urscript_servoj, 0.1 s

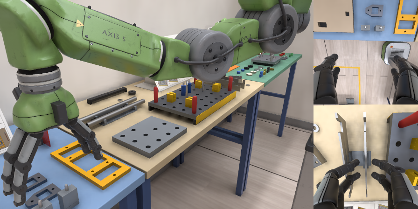R joints 39 10 48 37 141 117 11, 467 -512 944, -1 1 -100, 0 100 1, 28, tips 19 -22 147, 18 22 147, -18 22 147, -18 -22 146. L joints 66 -14 78 48 59 -146 82, 255 584 1053, 0 0 -100, 0 -100 0, 126, tips 18 74 147, 18 -74 147, -18 -74 147, -18 74 147. Torso joints 844. Base. Camera -111 759 1322, 58 -72 -38, -78 -63 -1
servoj([0.6863, 0.1813, 0.8350, 0.6384, 2.4588, 2.0448, 0.1984]) # right
rq_move(198) # right
set_thumb([0.019, -0.022, 0.147]) # right
set_index([0.018, 0.022, 0.147]) # right
set_middle([-0.018, 0.022, 0.147]) # right
set_ring([-0.018, -0.022, 0.146]) # right
servoj([1.1509, -0.2374, 1.3539, 0.8346, 1.0211, -2.5457, 1.4398]) # left
rq_move(0) # left
set_thumb([0.018, 0.074, 0.147]) # left
set_index([0.018, -0.074, 0.147]) # left
set_middle([-0.018, -0.074, 0.147]) # left
set_ring([-0.018, 0.074, 0.147]) # left
set_torso([0.844])
set_base([0.000, 0.000, 0.0000])

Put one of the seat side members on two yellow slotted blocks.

servoj([0.6868, 0.1706, 0.8285, 0.6528, 2.4704, 2.0256, 0.2086]) # right
set_index([0.018, 0.023, 0.147]) # right
set_base([0.000, 0.000, 0.0001])
